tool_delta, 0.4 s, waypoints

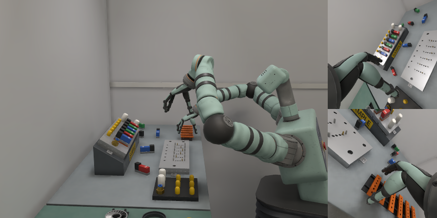R 125 504 1645, 0 100 0, -99 0 11, 79, tips 13 -6 104, 18 85 106, 3 86 105. L 57 283 1207, 0 100 0, 91 0 -42, 81, tips 13 10 103, 18 -89 104, 3 -90 105. Base. Camera 549, 0 22 97, 100 0 0

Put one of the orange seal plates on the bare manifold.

R500502502500500500501t500499500i500500500m500500500 L500500500 B500500500
